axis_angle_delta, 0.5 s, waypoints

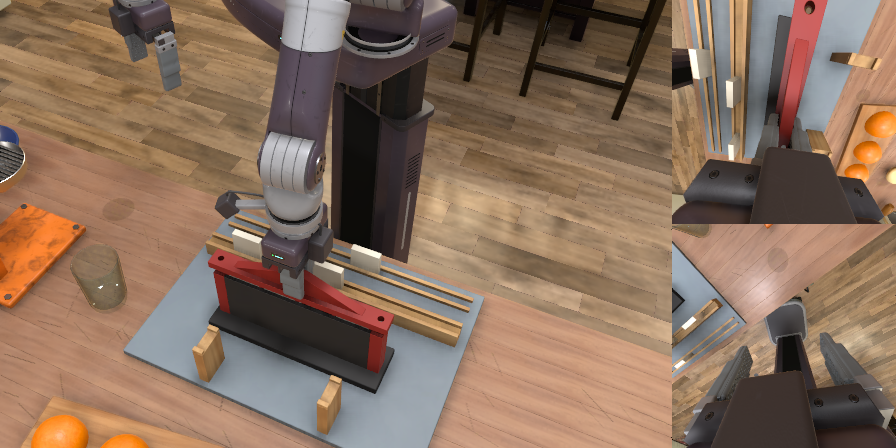R 349 -28 258, 0 0 -100, 0 -100 0, 94. L 400 401 157, -1 0 -100, 91 42 -1, 17. Base. Camera 738 855 892, -45 -50 -74, -76 66 1

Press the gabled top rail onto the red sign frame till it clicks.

right rotation: 0.46 0.89 0.00 0.1
left position: 0.0 0.0 -1.3; gripper: 0.0
base: 0.0 0.0 0.0
